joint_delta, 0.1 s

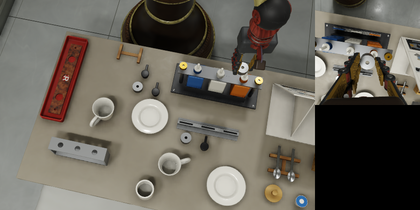R joints -54 24 26 79 -1 51 -160, 409 517 216, 0 -1 -100, -56 83 -1, 34. Torso joints 255. Camera 964 582 1221, -29 -19 -94, -57 82 0

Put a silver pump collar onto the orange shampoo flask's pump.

R487510497489505499444495
